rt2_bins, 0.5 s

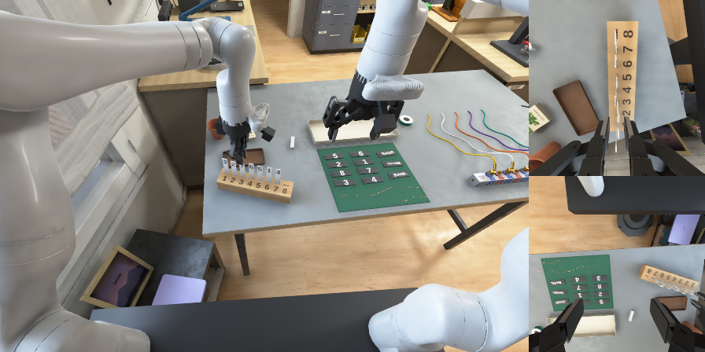R 401 -225 294, 0 0 -100, 0 100 0, 85. L 497 33 144, 0 0 -100, -95 31 0, 20. Camera 19 -5 659, 61 -4 -79, -6 -100 0

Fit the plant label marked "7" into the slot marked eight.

0 128 128 128 128 128 128 0 128 128 105 128 128 128 195
